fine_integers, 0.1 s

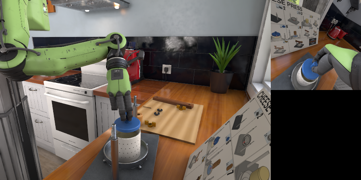R 410 -470 164, 10 -2 -99, -21 -98 0, 9, tips 15 34 124, 24 59 126, 7 57 125, -10 43 56. Base. Camera 323 -895 373, 25 92 -29, 97 -26 1
41022,-47000,16396,31070,-3371,1573,945,1550,3394,12395,2389,5930,12551,653,5749,12516,-992,4294,5561,0,0,0

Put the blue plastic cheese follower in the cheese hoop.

40924,-46999,16177,31059,-2127,1490,0,1722,5005,11870,2199,5027,12237,592,4880,12114,-989,4255,5595,10,0,-2
